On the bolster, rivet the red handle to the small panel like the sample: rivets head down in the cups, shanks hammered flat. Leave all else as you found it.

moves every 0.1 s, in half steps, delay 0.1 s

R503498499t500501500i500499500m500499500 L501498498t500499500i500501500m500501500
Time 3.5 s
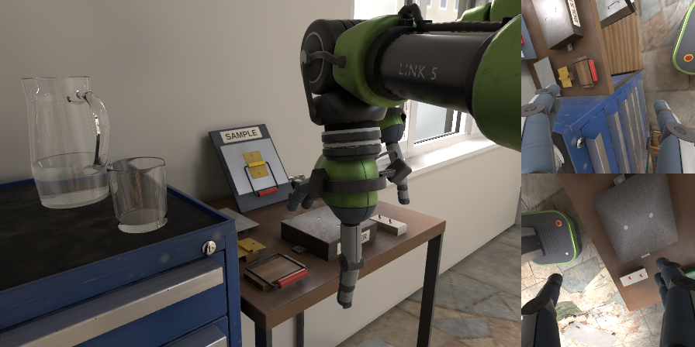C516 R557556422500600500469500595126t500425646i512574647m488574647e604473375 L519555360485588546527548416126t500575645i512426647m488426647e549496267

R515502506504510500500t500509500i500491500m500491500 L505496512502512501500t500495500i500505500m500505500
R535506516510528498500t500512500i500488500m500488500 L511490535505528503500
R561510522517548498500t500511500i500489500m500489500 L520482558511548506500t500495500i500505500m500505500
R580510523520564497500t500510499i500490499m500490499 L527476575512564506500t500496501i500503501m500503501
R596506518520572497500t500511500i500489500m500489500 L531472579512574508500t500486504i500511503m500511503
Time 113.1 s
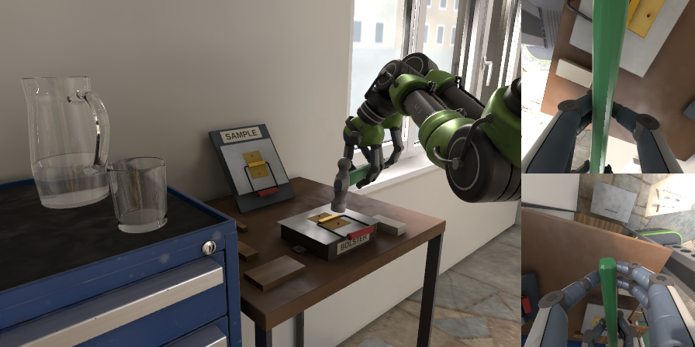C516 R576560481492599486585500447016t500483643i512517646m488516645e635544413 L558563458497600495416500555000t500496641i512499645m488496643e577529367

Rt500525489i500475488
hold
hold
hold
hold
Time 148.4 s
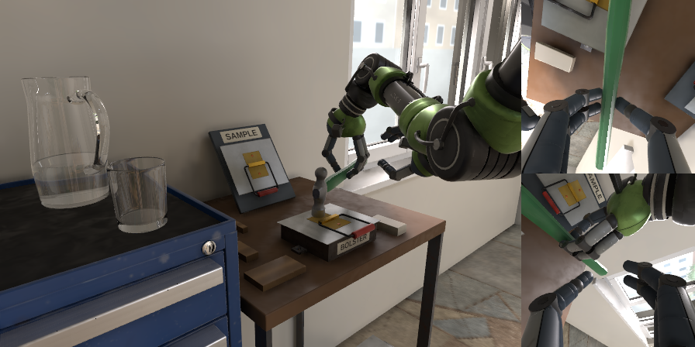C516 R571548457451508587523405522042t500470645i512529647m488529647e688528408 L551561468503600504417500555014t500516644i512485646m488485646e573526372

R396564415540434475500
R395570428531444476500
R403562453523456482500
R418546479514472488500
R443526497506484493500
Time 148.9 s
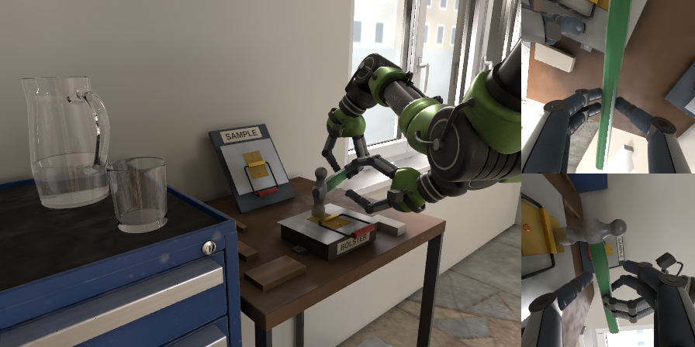C516 R548561442420500560501400501042t500470645i512529647m488529647e680533414 L551561468503600504417500555014t500516644i512485646m488485646e573526372

R469512504
hold
hold
R502502499500500500500t500498501
hold
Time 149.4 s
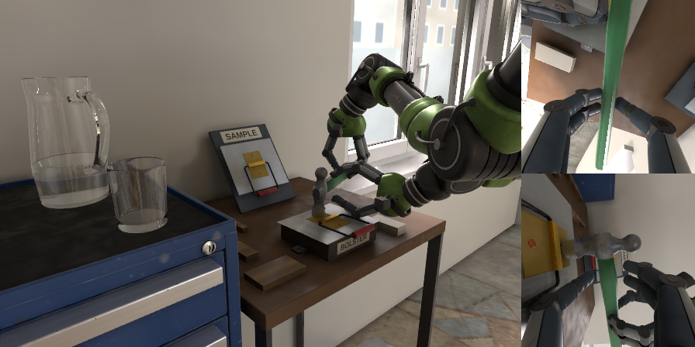C516 R542563442417501556498400500040t500472645i512529647m488529647e674536411 L551561468503600504417500555014t500516644i512485646m488485646e573526372

Rt500497500
R500500500
R490500506
R479502513
R474502517
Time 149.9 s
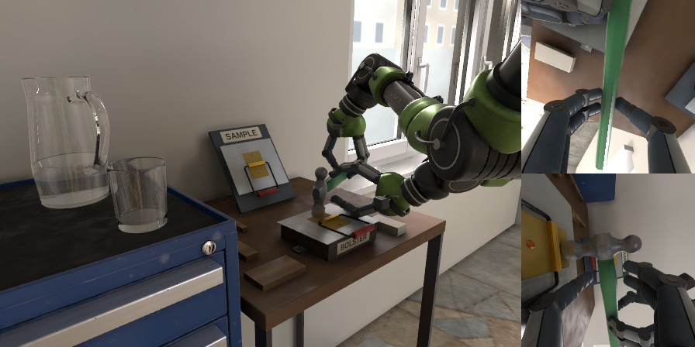C516 R541563443417501555498400500042t500470645i512529647m488529647e674536411 L551561468503600504417500555014t500516644i512485646m488485646e573526372

R478502515t500498500
R485502510
Rt500497500
hold
Rt500503500i500496500m500496500
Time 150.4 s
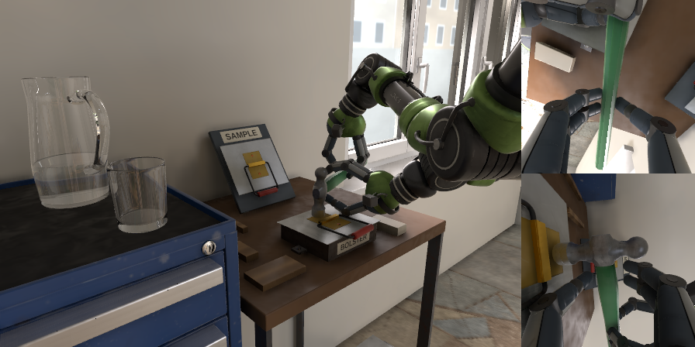C516 R537563445417502555498400500042t500470645i512529647m488529647e669538409 L551561468503600504417500555014t500516644i512485646m488485646e573526372

Rt500511500i500488500m500488500
R500502500t500512500m500488500
R500500500t500503500i500499500m500499500
Rt500507497i500495498m500494497
Rt500517492i500487495m500485494
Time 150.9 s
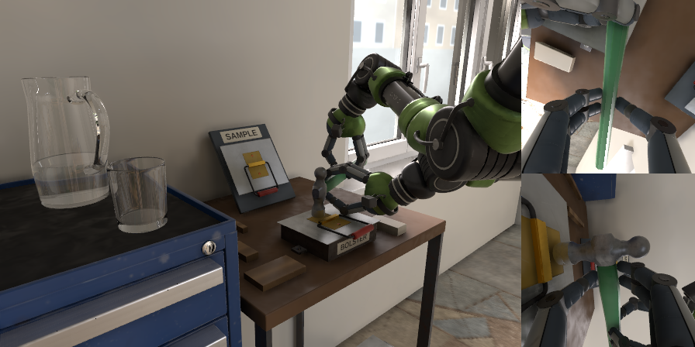C516 R537564446417501556498400500026t500478646i512521647m488522647e669538409 L551561468503600504417500555014t500516644i512485646m488485646e573526372

Rt500528485i500477491m500476490
Rt500527486i500479491m500476490
Rt500528486i500478491m500475490
Rt500527487 Lt500473486i500525488m500524488
Rt500525488
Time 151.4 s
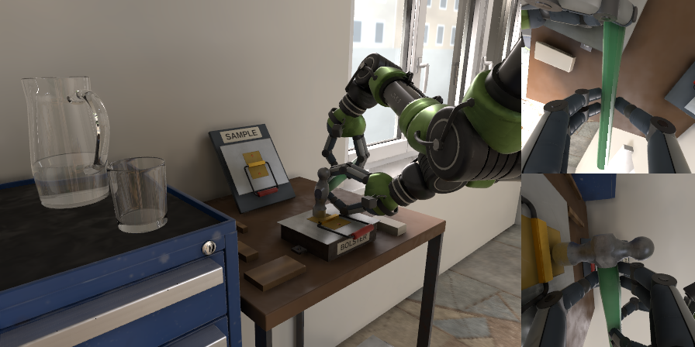C516 R537564446417501556498400500019t500482643i512518645m488520646e669538409 L551561468503600504416500555014t500516644i512485646m488485646e573526372

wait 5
Lt500486495i500514495m500513495
Lt500501500i500501500m500501500
Lt500502500i500499500m500499500
Lt500502500i500497500m500497500
Lt500503500i500497500m500496500
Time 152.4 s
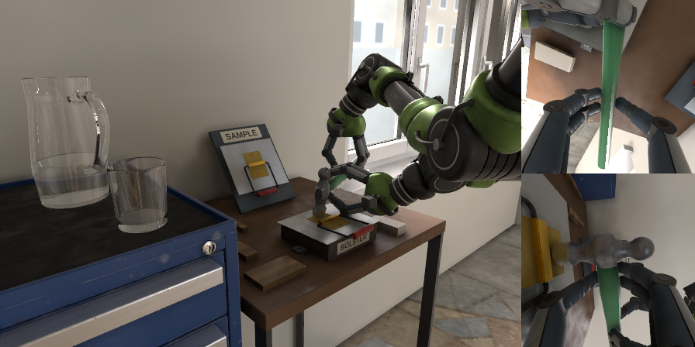C516 R537564446417501556498400500019t500482643i512518645m488519646e669538409 L551561468503600504416500555017t500518645i512483647m488484646e573526372

Lt500508500i500491500m500491500
Lt500509500i500491499m500491500
hold
Lt500503501i500496500
hold
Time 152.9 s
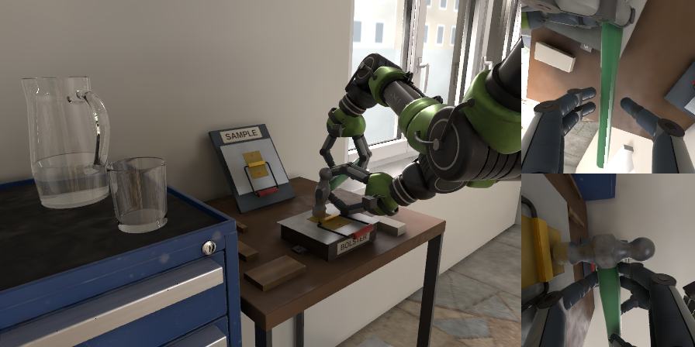C516 R537564446417501556499400500019t500482643i512517645m488519646e669538409 L551561468503600504417500555035t500527645i512474646m488474646e573526372

hold
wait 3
L501482497
L501456497
L500420496t500501500
L500390494
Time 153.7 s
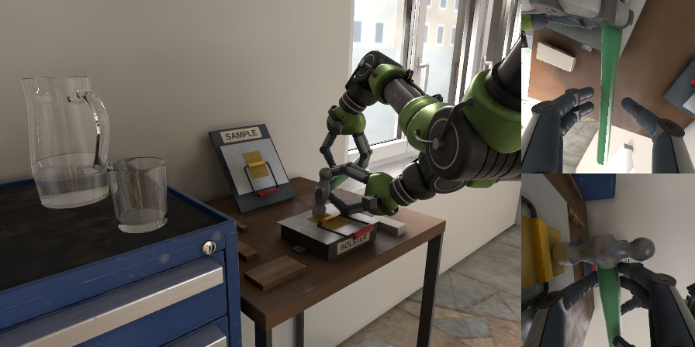C516 R537564446417501556499400500019t500482643i512517645m488519646e669538409 L551559468503600504417500555038t500528646i512472647m488473646e573525373

L486382477
L466394449
L444424415
L430452392
Rt500525489i500478490 L421476381498500501500
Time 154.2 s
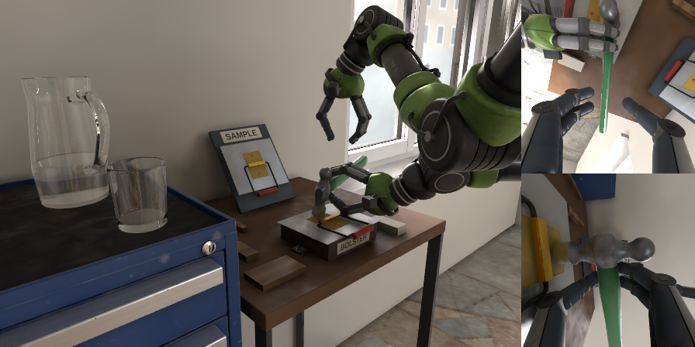C516 R537564446417501556499400500019t500482643i512517645m488519646e669538409 L546537461503600505417500555039t500529646i512472647m488473646e570524374

L418488378
R503490501497502503500 L416498379496498502500
R505476507489504509500 L414506379494498502500
R508462520476508516500 L414512384494498502500
R512454536465512521500t500527487i500481491 L415516388495498504500
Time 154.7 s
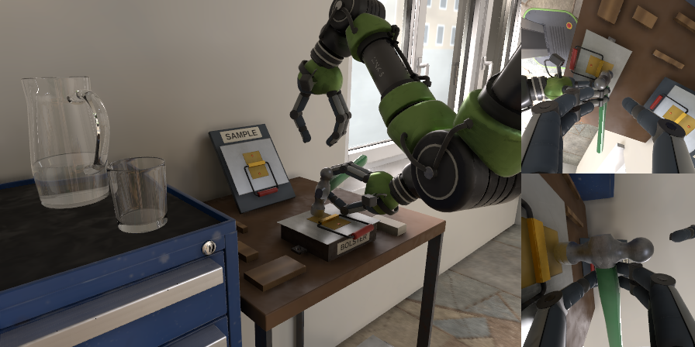C516 R538563446417501556500400502019t500481644i512516645m488518645e670538409 L529535436502600504416500555039t500529646i512472647m488473646e564532360

R522452554458520524500 L424518399495498504500
R528456569456526524500 L437516415495498504500
R534464583454534521500 L456510440
R538474593456538514500
R539484596455540505500 L492502486498500501500
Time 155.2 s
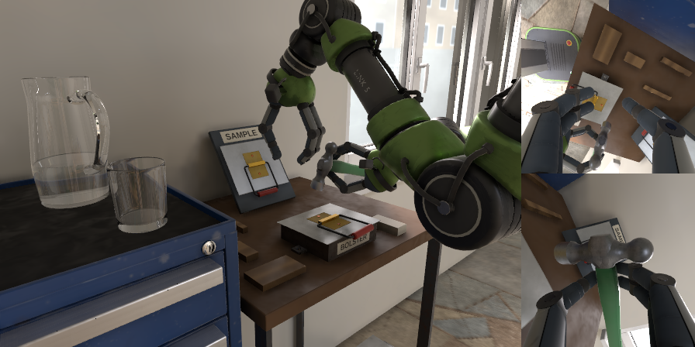C516 R542554459426506567518406529019t500481644i512516644m488517645e669537401 L513538416500600501415500553039t500529646i512472647m488473646e561537348

R544494597456540498500
R544506592456538492500
R544516588457538485500
R544524581456536481500 L502498499
R544528577456536477500
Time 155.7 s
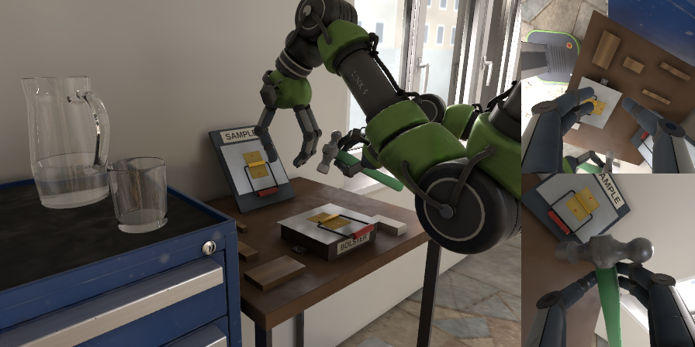C516 R551555480449532580529419551019t500481644i512516644m488517645e656541398 L512538415500600500415500553039t500529646i512472647m488473646e561537347

R542530571456534477500
R539530568457534474500
R533530564456534477500
R526528563456534477500
R517524562454534478500t500515493i500489497m500490497
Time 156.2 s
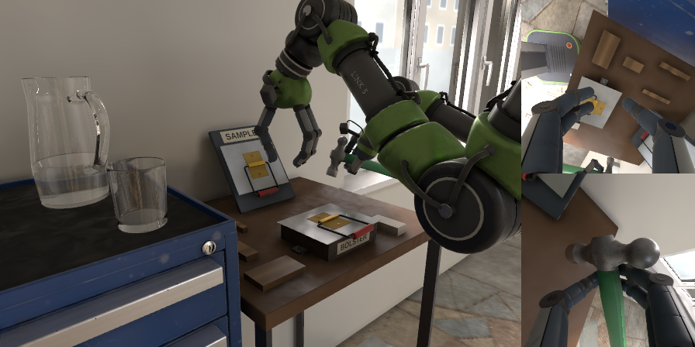C516 R560563496477564573531434568000t500495639i512506640m488504641e638544410 L512538415500600500415500553039t500529646i512472647m488473646e561537348

R505520565455534479500t500508498i500494500m500495500
R489522567454536482500t500485508i500512507m500513507
R471522568453536487500t500482508m500514506
R466516555460530492500t500481507m500512504
R476506531475518497500t500490503i500506502
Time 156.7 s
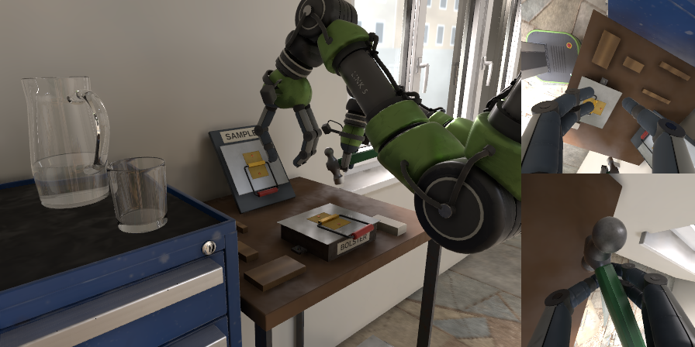C516 R561570510504587550542453578008t500485645i512510645m488510645e619539432 L512538415500600500415500553039t500529646i512472647m488473646e561537348

Rt500499500
Rt500505499
hold
R498498496t500505498
Rt500503499i500498499
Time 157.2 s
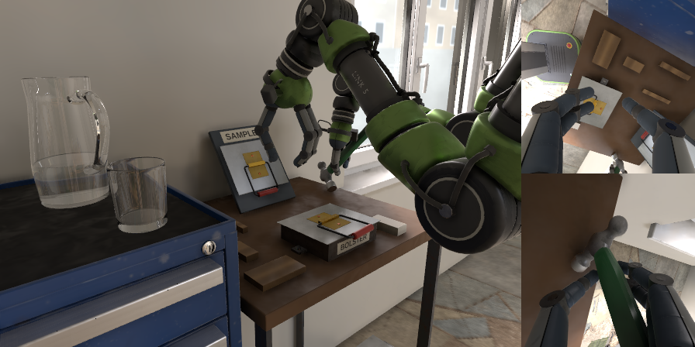C516 R558571514509592539548462579019t500480646i512518647m488516646e613536441 L512538415500600500415500553039t500529646i512472647m488473646e561537347

Ri500497499
hold
Ri500497499
R501498497m500500501
Rt500505500i500498499
Ri500499499m500501500
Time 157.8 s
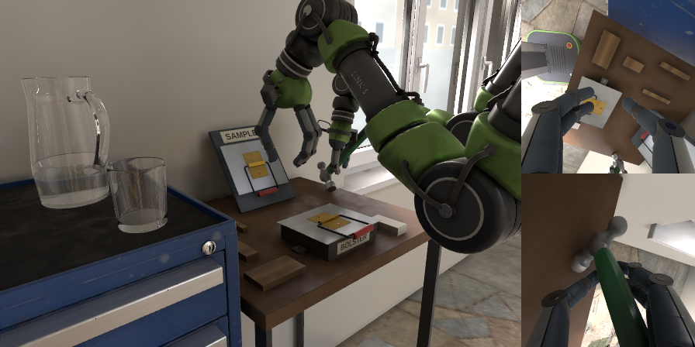C516 R558571514509592539548462579016t500483645i512517647m488516647e613536441 L512538415500600500415500553039t500529646i512472647m488473646e561537348

Rt500505500i500499500
Rt500509496i500491497m500490497
Rt500519489i500481492m500481492
Rt500528482i500472487m500474488
Ri500476488m500482491
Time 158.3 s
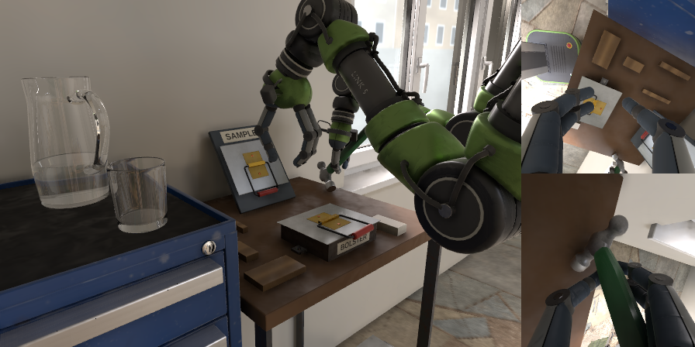C516 R558572514509592539548462579006t500489644i512514646m488510645e613536441 L512538415500600500415500553039t500529646i512472647m488473646e561537348

Rt500519488i500485493m500486494
Rt500517490
hold
Ri500487494
Rt500518489m500486493
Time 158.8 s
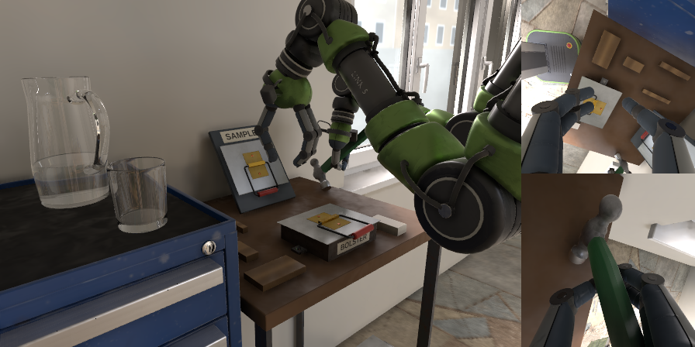C516 R558572514509592539547462579000t500499639i512503642m488502642e613536441 L512538415500600500415500553039t500529646i512472647m488473646e561537348

hold
Ri500486493
Rm500485493
hold
R500494496t500519488m500485492
